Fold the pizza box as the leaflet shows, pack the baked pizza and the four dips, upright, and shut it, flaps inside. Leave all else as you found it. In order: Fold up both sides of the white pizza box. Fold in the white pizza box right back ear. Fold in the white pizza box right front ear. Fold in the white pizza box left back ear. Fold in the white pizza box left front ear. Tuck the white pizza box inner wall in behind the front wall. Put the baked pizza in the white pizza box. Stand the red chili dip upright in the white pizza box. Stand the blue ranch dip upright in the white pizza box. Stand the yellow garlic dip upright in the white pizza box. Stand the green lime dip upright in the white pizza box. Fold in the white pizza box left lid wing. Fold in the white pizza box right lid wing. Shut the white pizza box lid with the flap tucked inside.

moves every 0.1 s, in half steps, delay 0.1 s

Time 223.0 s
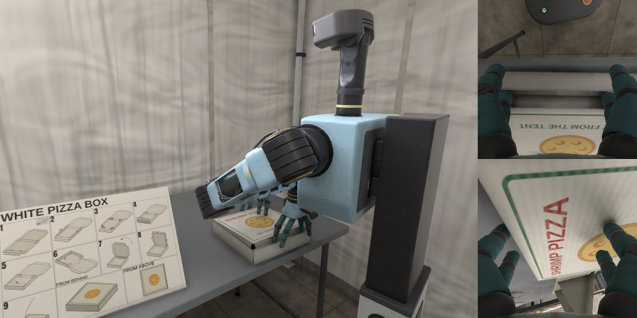C513 R518621524478588458555476420100t519443631i519559631m481557631r481443631e603552538 L547620469497600505417500444112t519566632i519434631m481434631r481566631e484570427

hold
R502502496504500504500i500497501 L501498494
R502504496509500507500 L505498489
R501506494511500507500i500496501 L509498485
R502506496509500507500 L510496483
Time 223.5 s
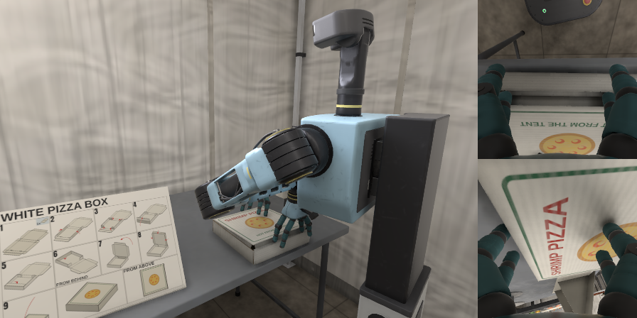C513 R518621524477588459555478420099t519443631i519558631m481557631r481443631e604552539 L548620469497600505417500444112t519566632i519434631m481434631r481566631e484570427

R502506496 L509496485
hold
hold
R500502498502500500500
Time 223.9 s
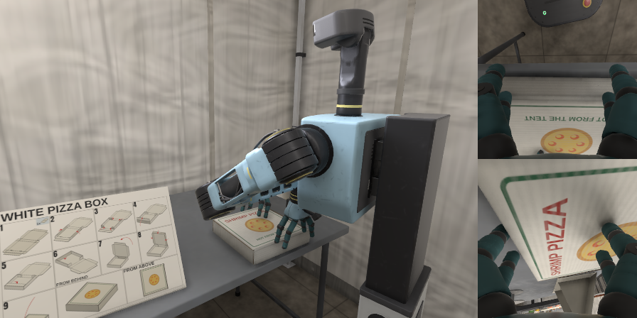C513 R518622524474589463556482419099t519443631i519557631m481557631r481443631e605552539 L549619466497600505417500444112t519566632i519434631m481434631r481566631e484570427

hold
R500500496
hold
Ri500496501
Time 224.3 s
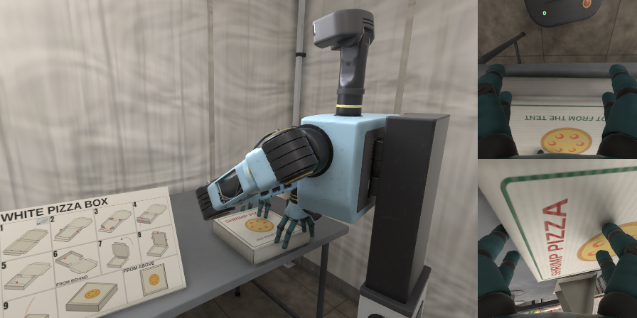C513 R518622524474589463556482419099t519443631i519557631m481557631r481443631e605552539 L549619466497600504417500444112t519566632i519434631m481434631r481566631e484570427

R500496498 L500496498
R500480498 L500478498
R500460500 L496456498
R513438505i500499500 L484438500e483470510
R527426511i500502499 L466432503e465448510
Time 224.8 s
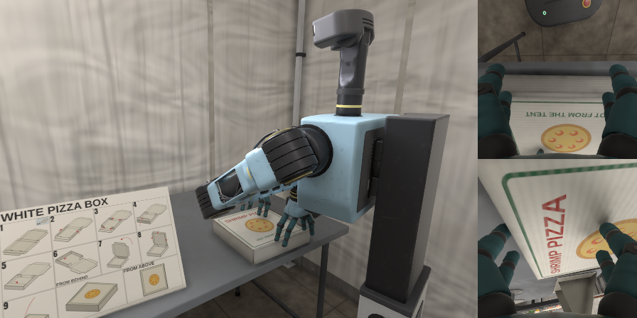C513 R518620524474589463556483419096t519443631i519555632m481557631r481443631e606551539 L549616467497600504417500444112t519566632i519434631m481434631r481566631e484570427

R544422514 L442432502e449442493
R554424517 L420436500e435432476
R560436516 L399446492498500498500e425430449
R564450514i500501500 L380458484e420438421
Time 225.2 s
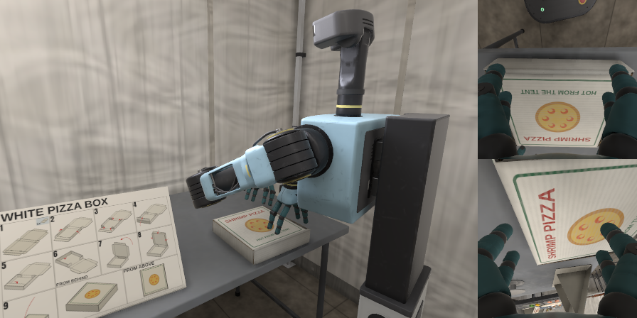C513 R524608526474589464556483419097t519443631i519556631m481557631r481443631e613546540 L541605467497600505417501444112t519566632i519434631m481434631r481566631e477561427

R566462514 L367468477496498498500e426450401
R568466513 L361472472496498498500
R568468513 L358472470
R568468513 L358472470496500498500
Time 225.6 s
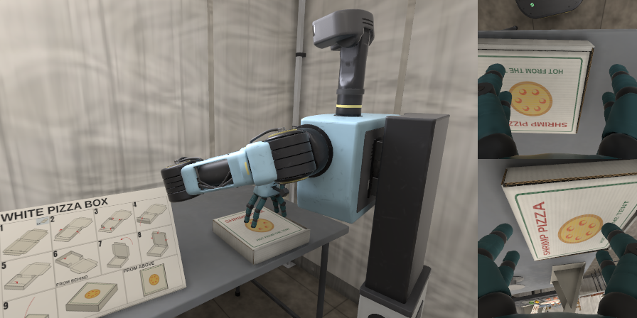C513 R534600529473589464556484419098t519443631i519557631m481557631r481443631e624541539 L520599464499600503418501443112t519566632i519434631m481434631r481566631e464552412

R568468513 L359472472
R563468512 L365474473496500500500
R547478507 L402482480
hold
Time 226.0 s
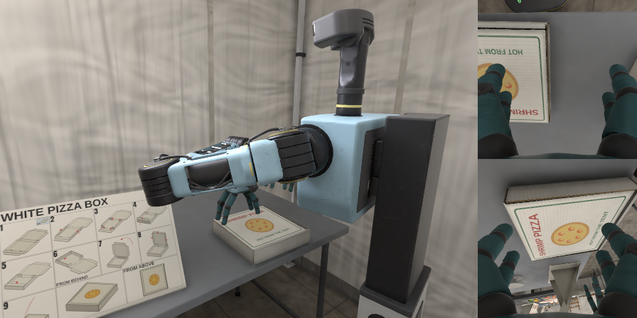C513 R545595531474589464556483419098t519443631i519557631m481557631r481443631e634538536 L498594460500600501418501443112t519566632i519434631m481434631r481566631e459546394

L479498494
hold
hold
L502500498500500500500
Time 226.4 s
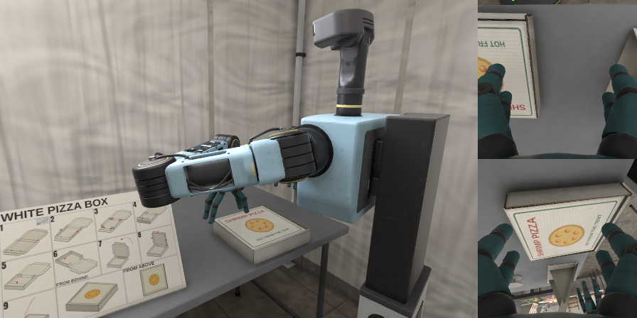C513 R548594532474589463556483419098t519443631i519557631m481557631r481443631e637537535 L491593459500600500418500443112t519566632i519434631m481434631r481566631e458545389

hold
hold
hold
hold
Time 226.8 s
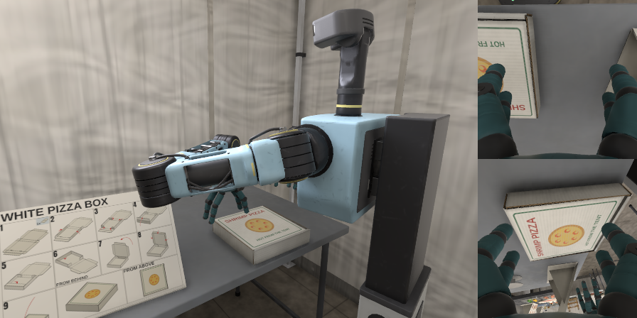C513 R548594532474589463556483419098t519443631i519557631m481557631r481443631e637537535 L491593459500600500418500443112t519566632i519434631m481434631r481566631e458545390

hold
hold
hold
hold
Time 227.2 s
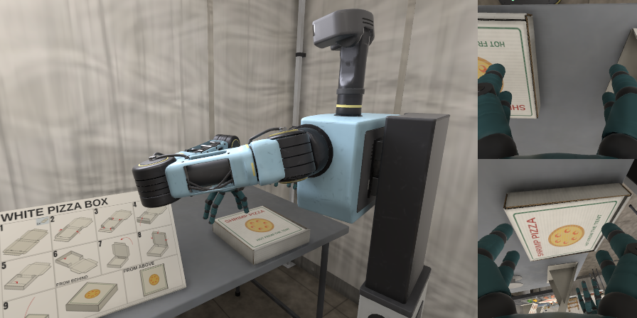C513 R548594532474589463556483419098t519443631i519557631m481557631r481443631e637537535 L491593459500600500418500443112t519566632i519434631m481434631r481566631e458545390

done
